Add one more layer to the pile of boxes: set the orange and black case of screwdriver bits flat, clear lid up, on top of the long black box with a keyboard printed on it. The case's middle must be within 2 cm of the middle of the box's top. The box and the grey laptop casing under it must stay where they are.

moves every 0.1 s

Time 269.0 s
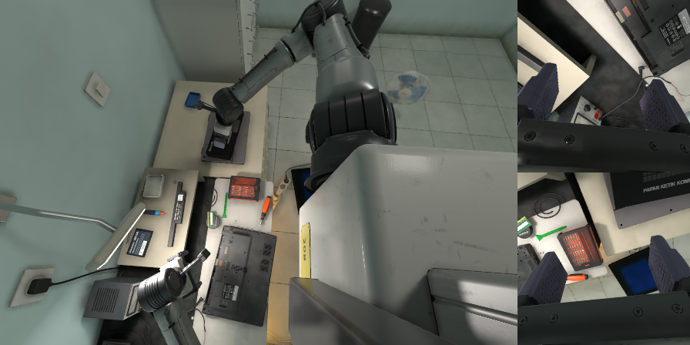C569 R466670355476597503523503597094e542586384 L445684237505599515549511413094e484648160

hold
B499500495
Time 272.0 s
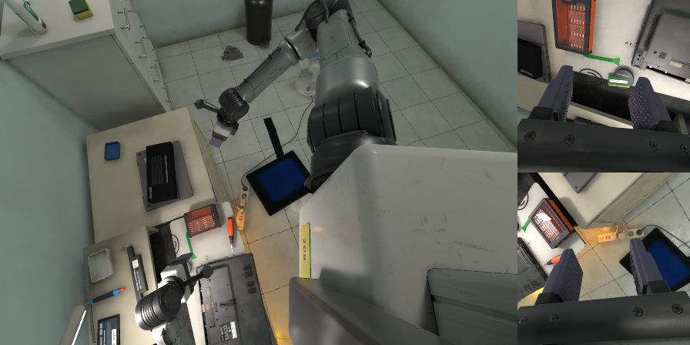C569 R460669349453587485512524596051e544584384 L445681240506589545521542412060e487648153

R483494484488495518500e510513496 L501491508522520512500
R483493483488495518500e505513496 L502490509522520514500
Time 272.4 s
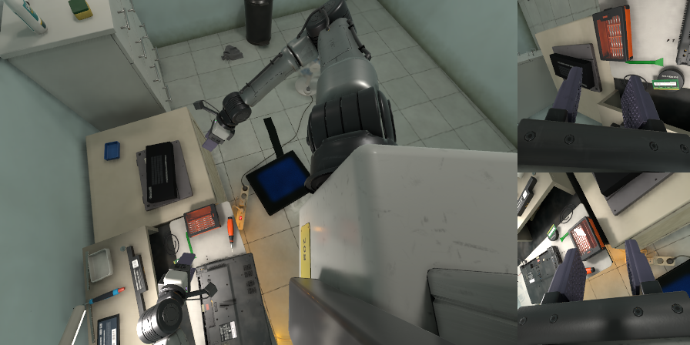C569 R453666342435568467497541591047e546589383 L446677244505573568485568428046e490647146

R482491481489494516500e481499502 L500487510519518522500
R483492483490495514500e478496503 L500488509516516524500
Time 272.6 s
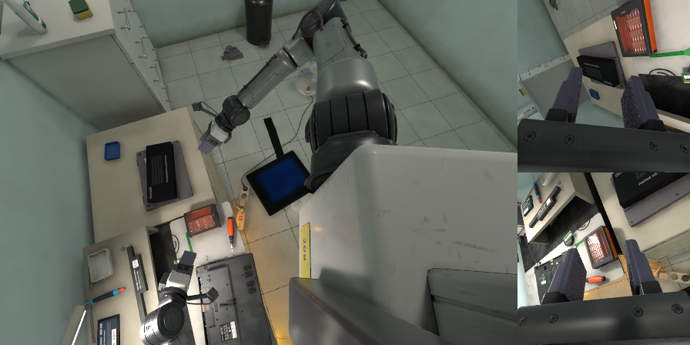C569 R449664338429558459489548587047e543589383 L446674246503564576466572440046e491647144

R485492484491496512500e479498502 L500488508514515524500
R485491482491496511500e482503500 L500487509512514526500
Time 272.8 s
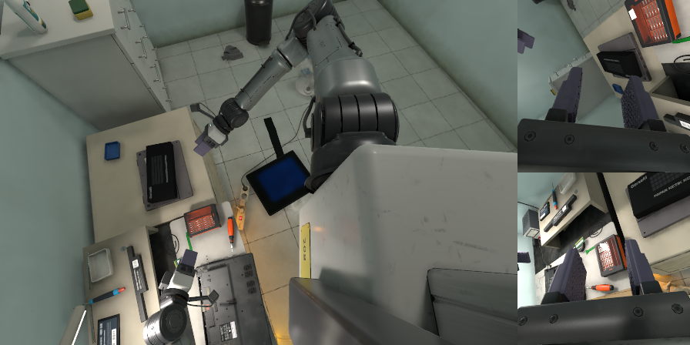C569 R446662335426549454482552584047e538588384 L446672248500557582448570451046e492646142

R484491480491495510500e484509498 L499486510510514531500
R483491477491494509500e486512497 L499485511507514535500
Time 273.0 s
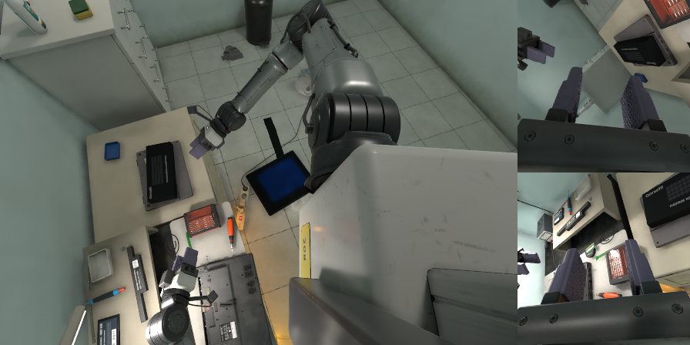C569 R442660331425540448475555579047e535590384 L446669250496551586428558462046e492646141

R484491476492494507500e487514496 L499485512504513537500
R484491477493494505500e487513496 L498485512501512538500
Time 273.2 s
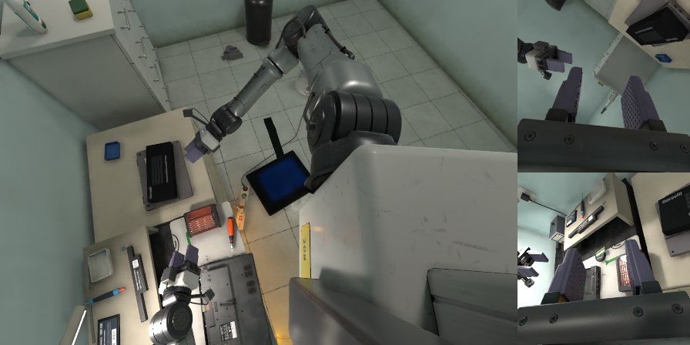C569 R439658326425534443469558575047e532593383 L445666252490548587413538470046e491645141

R485492478495495502500e485511496 L498487512498511539500
R486494479496495500500 L498488512494510538500
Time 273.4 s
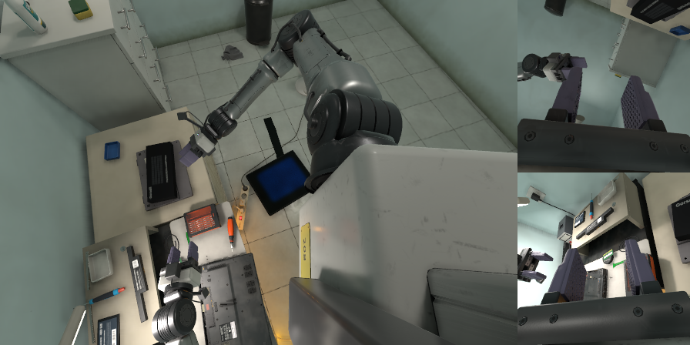C569 R436657321427531439466561572047e529595382 L445663254484546587403511476046e490645141

R488494480497495499500 L497489512490508538500
R489496481498495497500 L497490511487507536500
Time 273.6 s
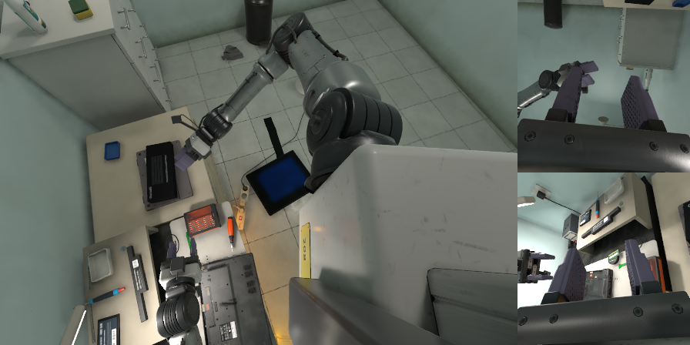C569 R433656317429530436464562569047e526596381 L444661257476547585403483482046e489645143

R490497482499495495500 L497492510485507535500
R491498483499495494500 L496494509483506533500
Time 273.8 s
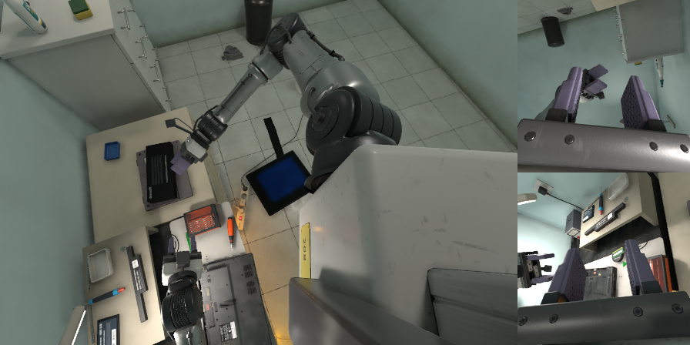C569 R431655313433532433464564568047e521596381 L444659259468550581410458490046e488646145

R492498483500495493500 L495494509481506531500
R494499484501495492500 L496495509479505529500
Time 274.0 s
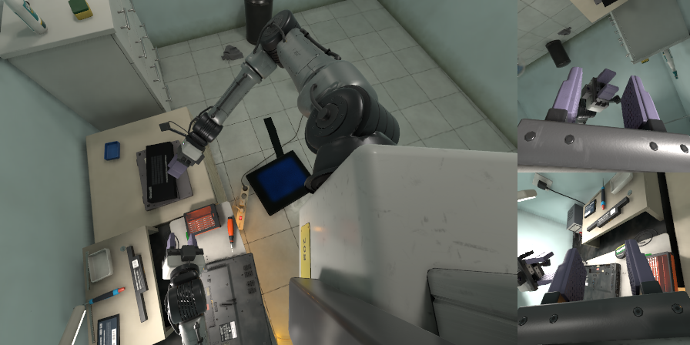C569 R430655310437536431465566566047e517594381 L443658261460553575421439501046e486646148

R495500485501495492500 L496496509477505528500
R496502486502495491500 L496498508476504527500
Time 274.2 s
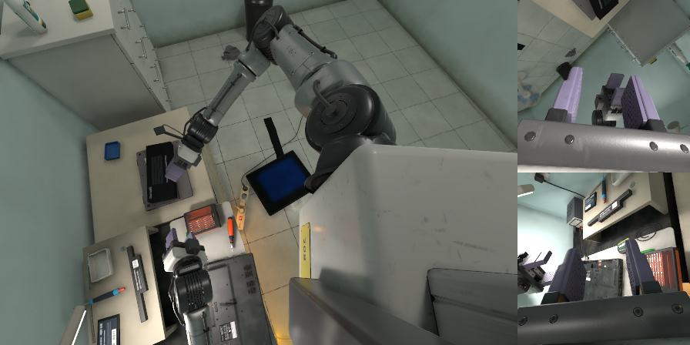C569 R429655307442540429466568566047e512592380 L442658263452556567434426515046e484646152

R496502487502494490500 L495498508475504525500
R497502487503494489500 L495499507474504524500
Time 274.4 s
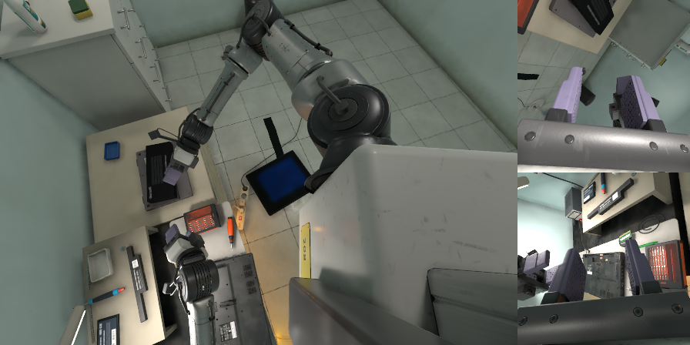C569 R428656304448545427469569565047e506588379 L441657264443558558449420530046e480645156

R497503488503495488500 L495499507473503522500
R499503489503495489500 L496499506475502519500
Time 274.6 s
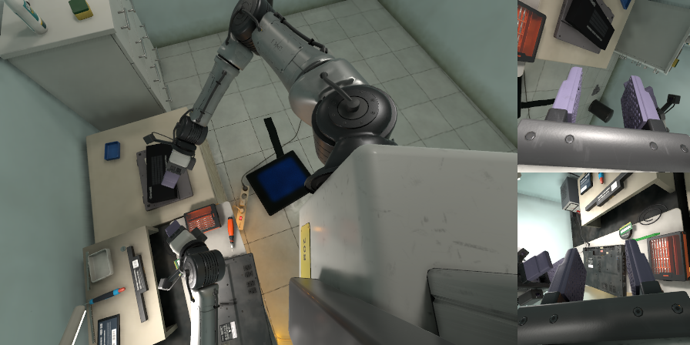C569 R428656301454551427472570566047e499583378 L440657265435559548462420547046e477644161

R500503491503496490500 L497500505478502516500
R500503494503497492500 L498501503482502512500
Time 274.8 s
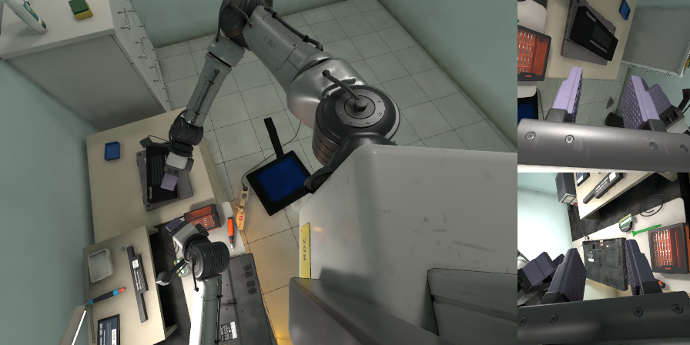C569 R428657300460555427475570567047e493579376 L439657266430558541471424559046e474643166

R500503495502497494500 L499501502486501508500
L499500502491500505500
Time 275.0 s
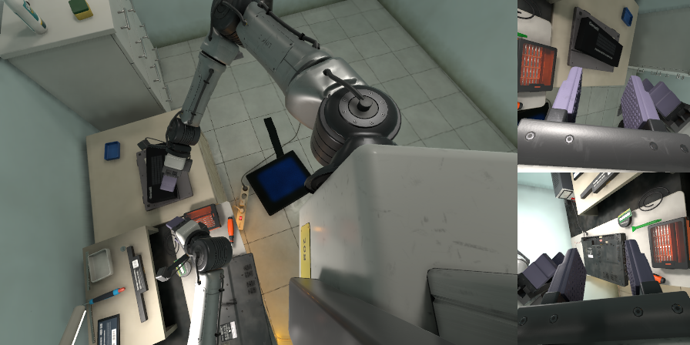C569 R428657299463557427476570567047e489576374 L439657267427558536476429566046e472642169

hold
R501501500500500499500
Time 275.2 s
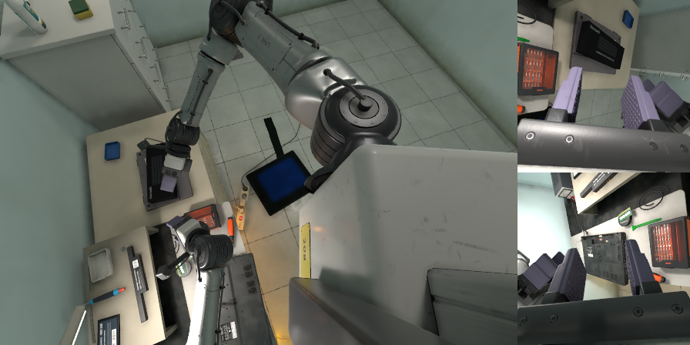C569 R428657299464557427476570567047e489575374 L439657267426558534476430567046e471642170

hold
hold
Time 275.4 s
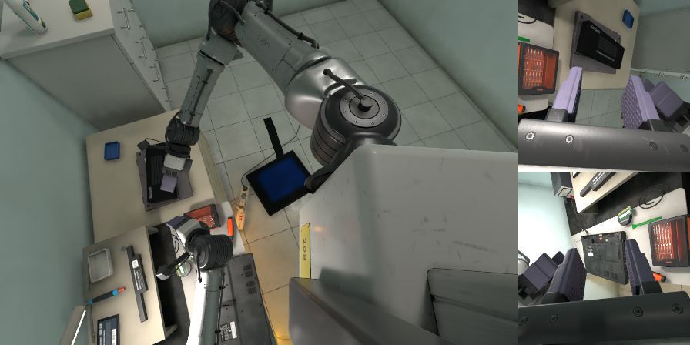C569 R428657299464558427477571567047e488575374 L439657267426558534476430567046e471642170

R499500500 L500501500
R500504500e499503500 L500504500e502505500
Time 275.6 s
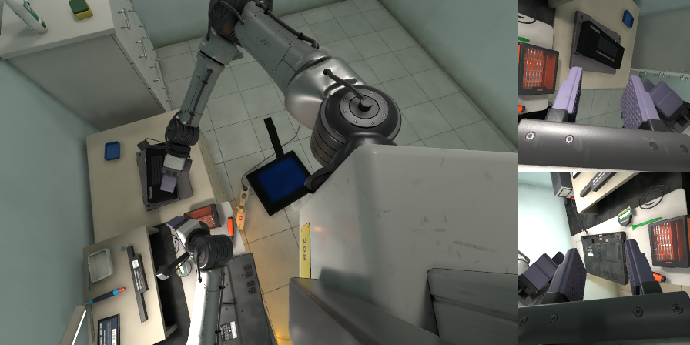C569 R428657299464558427477571567047e488575374 L439657267426558534476430567046e471642170

R500509500e499509500 L500509500e502510500
R500515500e500515500 L500515499e501516500
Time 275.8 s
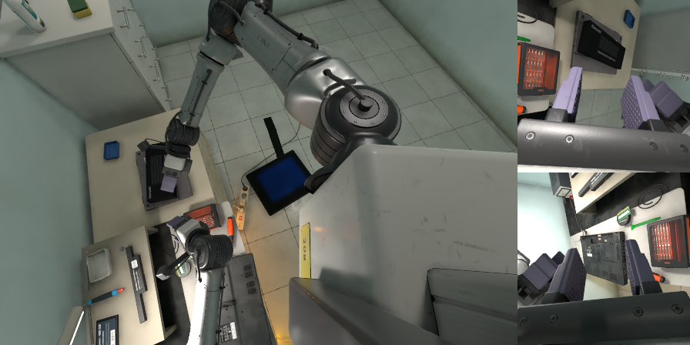C569 R428658299464558427477571567047e488575374 L439658267426558534476430567046e472641170

R500519500e500519500 L500519500e500520500
R500523500e500523500 L500523500e500523500
